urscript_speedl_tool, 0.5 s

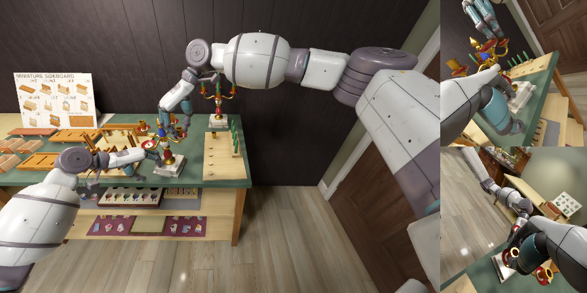R -149 334 506, 0 100 0, -90 0 -45, 13, tips 21 40 152, 34 74 154, 9 74 153. L -295 519 472, 25 93 26, -69 36 -63, 61, tips 22 -17 153, 30 -99 155, 6 -99 154. Base. Head -24 40. Camera 561, 0 64 77, 100 0 0

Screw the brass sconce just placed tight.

speedl(in_tool([0.000, 0.002, 0.000, 0.00, 0.00, 1.32]), a=5) # right
rq_move(254) # right
set_thumb([0.001, 0.007, -0.003]) # right
set_index([0.000, -0.006, -0.003]) # right
set_middle([0.000, -0.008, -0.003]) # right
speedl(in_tool([0.000, 0.000, 0.000, 0.00, 0.00, 0.00]), a=5) # left
rq_move(131) # left
set_thumb([0.000, 0.000, 0.000]) # left
set_index([0.000, 0.000, 0.000]) # left
set_middle([0.000, 0.000, 0.000]) # left
set_base([0.000, 0.000, 0.000])
set_head([0.00, 0.00])
